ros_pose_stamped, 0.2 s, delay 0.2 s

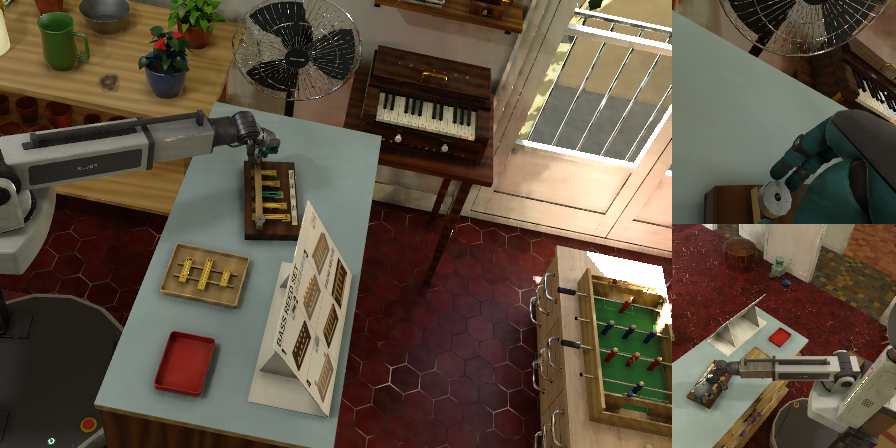R 658 353 70, -1 -1 -100, 55 83 -1, 33, tips 15 24 122, 24 72 123, 6 71 123, -8 30 74, -18 31 65. Base. Camera 588 -1172 1584, 14 64 -75, 99 -5 14
pose: {position: {x: 0.6581, y: 0.3530, z: 0.0696}, orientation: {x: -0.290, y: -0.957, z: 0.006, w: 0.005}}
gripper: {position: 0.0329}
thumb: {thumb_x: 0.0148, thumb_y: 0.0236, thumb_z: 0.1218}
index: {index_x: 0.0239, index_y: 0.0718, index_z: 0.1229}
middle: {middle_x: 0.0059, middle_y: 0.0711, middle_z: 0.1233}
ring: {ring_x: -0.0082, ring_y: 0.0298, ring_z: 0.0735}
little: {little_x: -0.0179, little_y: 0.0309, little_z: 0.0647}
base: {forward: 0.0000, left: 0.0000, turn_left: 0.000}

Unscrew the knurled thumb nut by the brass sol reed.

pose: {position: {x: 0.6567, y: 0.3543, z: 0.0706}, orientation: {x: -0.668, y: -0.745, z: 0.004, w: -0.001}}
gripper: {position: 0.0331}
thumb: {thumb_x: 0.0148, thumb_y: 0.0238, thumb_z: 0.1217}
index: {index_x: 0.0239, index_y: 0.0716, index_z: 0.1230}
middle: {middle_x: 0.0067, middle_y: 0.0712, middle_z: 0.1232}
ring: {ring_x: -0.0092, ring_y: 0.0308, ring_z: 0.0775}
little: {little_x: -0.0179, little_y: 0.0329, little_z: 0.0707}
base: {forward: 0.0000, left: -0.0001, turn_left: 0.000}
